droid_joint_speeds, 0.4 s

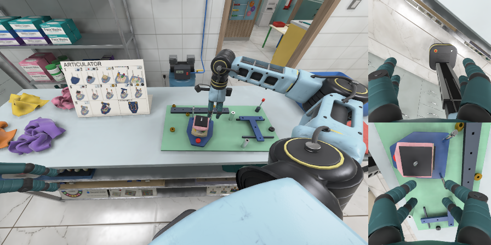R joints 66 84 -63 114 -92 95 -109, 401 -391 152, -2 -2 -100, 74 -68 0, 48, tips 19 -30 131, 19 34 131, -19 32 131, -19 -32 131. L joints 125 65 -100 128 -65 98 -27, 350 216 275, 0 0 -100, 0 -100 0, 112, tips 19 66 131, 19 -66 131, -19 -66 131, -19 66 131. Torso joints 737. Base. Head -33 50. Camera 117 -43 573, 54 -35 -76, -55 -84 0

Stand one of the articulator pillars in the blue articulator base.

[-0.08, 0.22, 0.01, -0.38, -0.05, -0.02, -0.67, 0.69, 0.000, 0.007, -0.001, 0.000, -0.011, -0.001, 0.000, -0.007, -0.001, 0.000, 0.007, -0.001, 0.00, 0.00, 0.00, 0.00, 0.00, 0.00, 0.00, 0.00, 0.000, 0.000, 0.000, 0.000, 0.000, 0.000, 0.000, 0.000, 0.000, 0.000, 0.000, 0.000, 0.000, 0.000, 0.000, 0.000, 0.00, 0.00]
